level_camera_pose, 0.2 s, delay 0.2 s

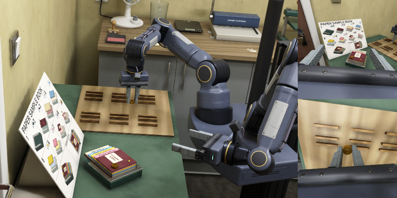R 6 856 1705, 0 100 0, -97 0 -23, 22. L 165 695 1149, -88 7 47, 47 9 88, 110. Base. Camera 966, 4 44 89, 100 -9 0
R501714676500600500403500477022 L541674537412507547547509588110 B500500500

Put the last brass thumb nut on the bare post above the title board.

R502714650499600500421500439010
